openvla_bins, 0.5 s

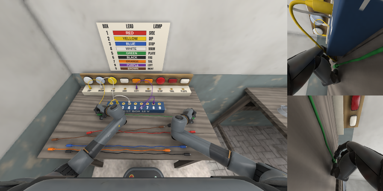R 348 161 687, 74 48 47, 23 -84 49, 3, tips 17 32 107, 25 60 108, 6 44 74, -13 40 66. L -328 142 705, -64 65 40, 50 75 -42, 12, tips 17 -27 107, 26 -66 109, 6 -44 75, -13 -40 66. Base. Head 0 49. Camera 631, 0 -66 -75

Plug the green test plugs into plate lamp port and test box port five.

128 131 131 128 128 128 18 128 128 128 128 128 128 128 128 128 128 128 128 128 130 131 129 129 127 31 128 128 128 128 128 128 128 128 128 128 128 128 128 128 128 128 128
